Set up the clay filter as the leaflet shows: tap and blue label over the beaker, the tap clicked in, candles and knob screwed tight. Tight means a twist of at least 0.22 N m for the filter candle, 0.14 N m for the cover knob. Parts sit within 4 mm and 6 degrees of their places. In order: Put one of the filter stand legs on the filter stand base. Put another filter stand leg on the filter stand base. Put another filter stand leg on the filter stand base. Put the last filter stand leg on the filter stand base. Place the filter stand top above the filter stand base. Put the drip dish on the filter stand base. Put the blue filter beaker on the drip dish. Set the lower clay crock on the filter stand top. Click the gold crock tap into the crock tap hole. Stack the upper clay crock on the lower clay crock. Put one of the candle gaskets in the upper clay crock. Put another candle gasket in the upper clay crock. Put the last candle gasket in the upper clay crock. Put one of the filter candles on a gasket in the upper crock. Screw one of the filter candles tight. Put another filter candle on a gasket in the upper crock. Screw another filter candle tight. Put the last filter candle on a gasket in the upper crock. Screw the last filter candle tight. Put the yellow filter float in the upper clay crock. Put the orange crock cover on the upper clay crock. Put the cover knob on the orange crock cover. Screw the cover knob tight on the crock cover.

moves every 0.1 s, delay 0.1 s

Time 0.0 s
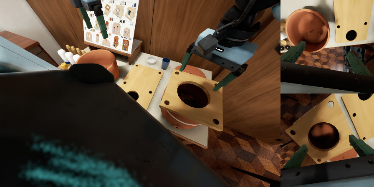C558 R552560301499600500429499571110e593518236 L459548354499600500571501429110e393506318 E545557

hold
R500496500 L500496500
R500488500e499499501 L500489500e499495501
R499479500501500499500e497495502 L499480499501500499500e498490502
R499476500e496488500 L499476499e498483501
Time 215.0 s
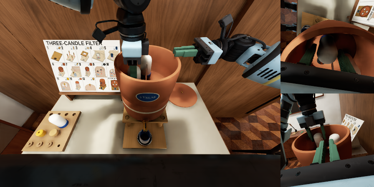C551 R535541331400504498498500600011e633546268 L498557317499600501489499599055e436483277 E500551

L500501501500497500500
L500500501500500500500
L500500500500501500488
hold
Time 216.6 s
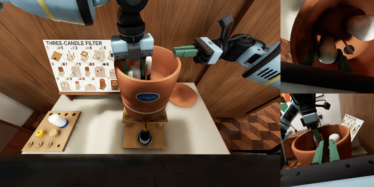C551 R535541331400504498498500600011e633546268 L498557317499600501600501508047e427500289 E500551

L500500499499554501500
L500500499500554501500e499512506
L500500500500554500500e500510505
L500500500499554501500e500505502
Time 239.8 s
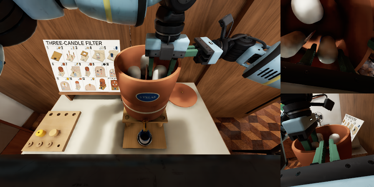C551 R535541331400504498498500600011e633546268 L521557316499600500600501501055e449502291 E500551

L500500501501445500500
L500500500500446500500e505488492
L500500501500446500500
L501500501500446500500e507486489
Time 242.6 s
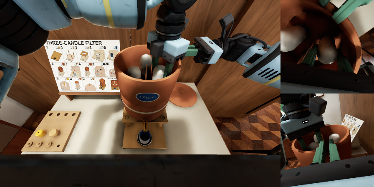C551 R535541331400504498498500600011e633546268 L522557316499600501549501413047e449508294 E500551

L499500499499554500500e500509504
L499500499499554500500
L499500499499553501500e501508503
L499500500499553501500
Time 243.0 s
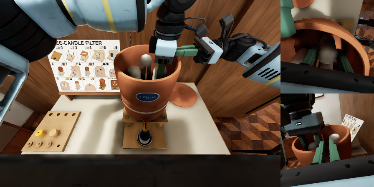C551 R535541331400504498498500600011e633546268 L522557316499600500469500405047e448512296 E500551

L499500500499554500500
L499500500499554500500e502508503
L500500500500554500500
L500500500500553500500e501506502
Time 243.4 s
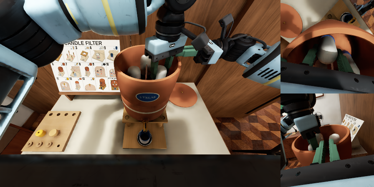C551 R535541331400504498498500600011e633546268 L522557316499600500409499458047e449516297 E500551

L500500500499553500500
L500500500499554500500e501506502
L500500500500554500500
L500500500500554500500
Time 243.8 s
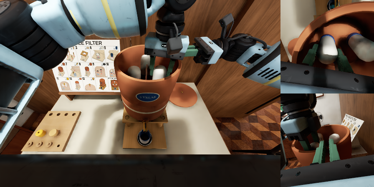C551 R535541331400504498498500600011e633546268 L521557316499600500407499538047e449519298 E500551

L500500500500550500510e501503501
L500500500500530500508
L500500500500506500500
L500501501500478500500
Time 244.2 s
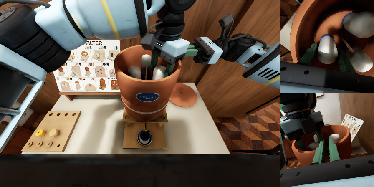C551 R535541331400504498498500600011e633546268 L521557316499600500442499581055e449521298 E500551

L500501501500456500500
L500500501500447500500e500492499
L500500500500445500500
L500500500500445500500
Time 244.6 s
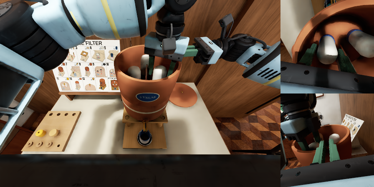C551 R535541331400504498498500600011e633546268 L521557316499600500405499530055e449519298 E500551

L500500500500446500500e499494498
L500500501500446500500
L500500501500446500500e499491497
L501500500500446500500
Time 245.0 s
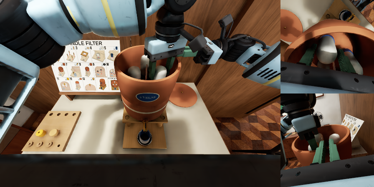C551 R535541331400504498498500600011e633546268 L521558316499600500414499450055e449517297 E500551

L500500500500445500500e501490497
L500500500500445500500
L500500501500446500500
L500501501500446500500e502489496
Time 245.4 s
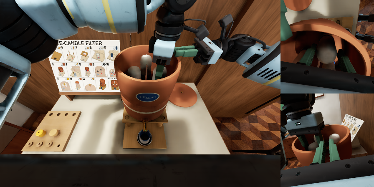C551 R535541331400504498498500600011e633546268 L521557316499600500480500402055e449513296 E500551

L500501501500446500500
L500500500500446500500
L500500500500445500500e501489495
L500500500500445501500
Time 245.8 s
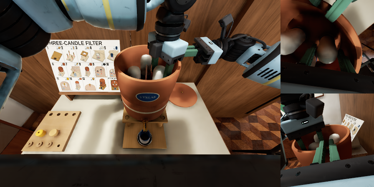C551 R535541331400504498498500600011e633546268 L521557316499600500559501419055e449509294 E500551

L500500500500446500500
L500500501501446500500e501488494
L500500501501446500500
L501500500500446500500e503487492
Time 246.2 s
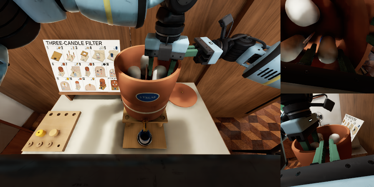C551 R535541331400504498498500600011e633546268 L521557316498600501599502490055e449504292 E500551

L500501500500445500500
L500500501500445500500e503487491
L500500501500446500500
L500500501501446500500
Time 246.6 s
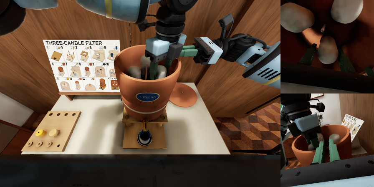C551 R535541331400504498498500600011e633546268 L521557316498600500574501567055e451498288 E500551

L500500500501446500500e505486490
L500500500500446500500
L500500500500449500500e507487489
L500501501500469500500
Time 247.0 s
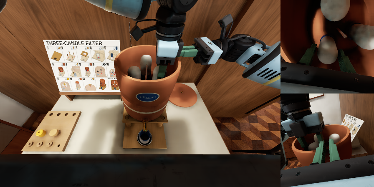C551 R535541331400504498498500600011e633546268 L521557316498600500501500600055e453493284 E500551

L500500501501490500500
hold
hold
L500500500500501500488
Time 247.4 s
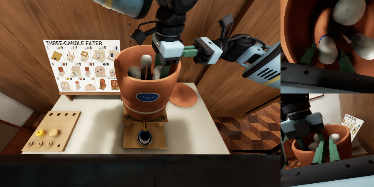C551 R535541331400504498498500600011e633546268 L521557316498600501483499599055e454490282 E500551

L501500500500504500500
L501500501499523500500
L501500500499544500500e494512510
L501500500499554500500
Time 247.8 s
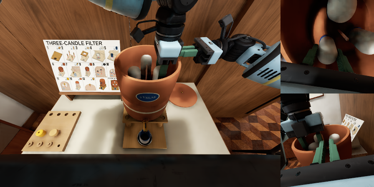C551 R535541331400504498498500600011e633546268 L521557317498600500507500600048e454492283 E500551

L501500499499555500500e494513510
L501500499499554500500
L501500499499555500500e495513509
L501500499498555500500
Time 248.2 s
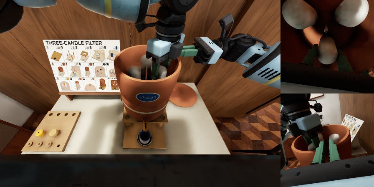C551 R535541331400504498498500600011e633546268 L521557317498600501579501562048e451497288 E500551

L501500499498554500500e497513508
L500500499499554500500
L500500499499555500500e499510506
L500500499499555501500
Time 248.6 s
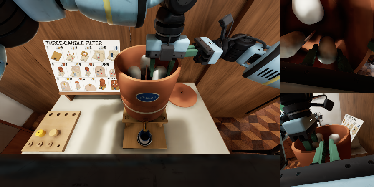C551 R535541331400504498498500600011e633546268 L522557317499600501599501483047e449503291 E500551

L500500499499554501500
L500500499499554501500e500513506
L500500499499555500500
L500500499499555500500e498510504
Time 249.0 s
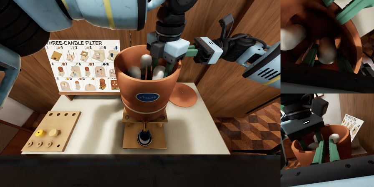C551 R535541331400504498498500600011e633546268 L522557316499600501553501415047e449508294 E500551

L499500499499554500500
L499500499499554500500e500507503
L499500500499555500500
L500500500499555500500
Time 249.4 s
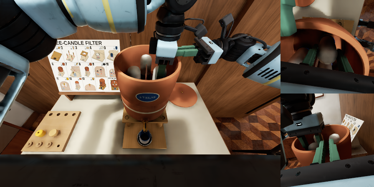C551 R535541331400504498498500600011e633546268 L522557316499600500473500404047e448512295 E500551

L500500500499554501500e500508502
L500500500500554500500
L500500500500554500500
L500500500499554500500e502507502
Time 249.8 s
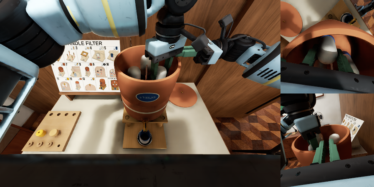C551 R535541331400504498498500600011e633546268 L522558316499600501406499465047e449518298 E500551

L500500500499555500500
L500500500500555500500e501504502
L500500500500554500500
L500500500500554500500
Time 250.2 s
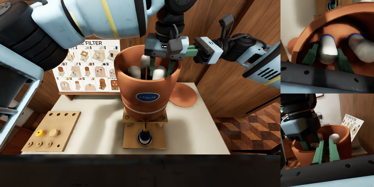C551 R535541331400504498498500600011e633546268 L521557316499600500407499537047e449519298 E500551

L500500500500551500510e503505502
L501500500500531500508
L501500500500507500500
L500500501500479500500
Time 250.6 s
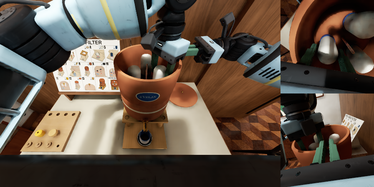C551 R535540330400504498498500600011e633546268 L522557316499600500442499582055e450521298 E500551

L499501501500457500500e500494499
L499500501500449500500
L500500500500448500500
L500501500500448500500e500494499
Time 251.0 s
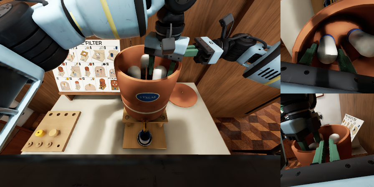C551 R535541331400504498498500600011e633546268 L521557316499600500405499532055e449520298 E500551

L501500501500448500500
L500500501500448500500e500491497
L500501500500448500500
L500500500500448500500
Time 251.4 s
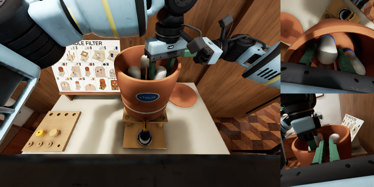C551 R535541331400504498498500600011e633546268 L521558316499600500416499446055e449516297 E500551

L500500500500448500500e500491497
L500500501500448500500
L500500501500448500500
L500500501500448500500e499490496
